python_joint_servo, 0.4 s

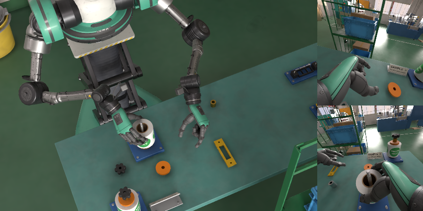R joints 41 31 -44 114 22 -65 87, 548 -11 116, 19 64 -75, 96 -29 -1, 78, tips 16 -2 124, 20 90 125, 4 92 126, -13 88 121, -27 87 109. L joints 46 34 -35 94 30 -54 80, 665 132 123, 34 -62 -70, -88 -47 0, 42, tips 15 -8 124, 15 -86 126, 6 -44 74, -10 -40 66, -22 -39 60. Torso joints 237. Base. Camera 1584 -263 1813, -54 17 -82, 39 92 -7
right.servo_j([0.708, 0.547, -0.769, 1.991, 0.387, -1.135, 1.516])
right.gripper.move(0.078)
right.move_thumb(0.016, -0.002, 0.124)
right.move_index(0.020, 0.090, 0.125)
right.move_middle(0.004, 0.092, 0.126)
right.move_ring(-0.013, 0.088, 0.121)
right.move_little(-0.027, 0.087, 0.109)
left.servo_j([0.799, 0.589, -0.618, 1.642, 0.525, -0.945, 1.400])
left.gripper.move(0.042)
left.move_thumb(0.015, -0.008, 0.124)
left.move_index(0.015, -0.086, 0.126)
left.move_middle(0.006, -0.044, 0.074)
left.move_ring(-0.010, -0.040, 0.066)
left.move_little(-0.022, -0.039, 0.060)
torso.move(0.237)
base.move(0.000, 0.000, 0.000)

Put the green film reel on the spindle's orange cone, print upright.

right.servo_j([0.697, 0.546, -0.773, 1.985, 0.376, -1.122, 1.517])
right.gripper.move(0.063)
right.move_thumb(0.016, 0.019, 0.125)
right.move_index(0.019, 0.076, 0.125)
right.move_middle(0.004, 0.085, 0.125)
right.move_ring(-0.012, 0.084, 0.121)
left.servo_j([0.798, 0.590, -0.617, 1.644, 0.525, -0.945, 1.401])
left.move_middle(0.006, -0.044, 0.075)
left.move_ring(-0.010, -0.041, 0.066)
left.move_little(-0.021, -0.039, 0.060)
